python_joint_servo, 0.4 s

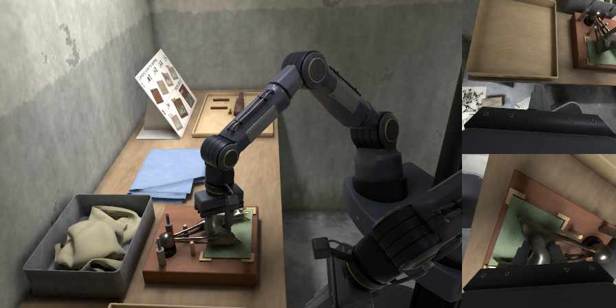R joints -20 52 -7 67 -16 62 -74, 599 -70 75, 8 2 -100, 99 13 9, 40. L joints 28 18 18 96 0 43 -41, 530 277 157, 41 -33 -85, -45 -88 13, 0. Torso joints 443. Base. Camera 793 685 731, -26 -83 -49, -94 32 -5
right.servo_j([-0.350, 0.916, -0.115, 1.164, -0.279, 1.087, -1.300])
right.gripper.move(0.040)
left.servo_j([0.481, 0.317, 0.319, 1.682, 0.005, 0.748, -0.711])
left.gripper.move(0.000)
torso.move(0.443)
base.move(0.000, 0.000, 0.000)

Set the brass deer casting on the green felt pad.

right.servo_j([-0.350, 0.921, -0.117, 1.168, -0.282, 1.078, -1.298])
right.gripper.move(0.030)
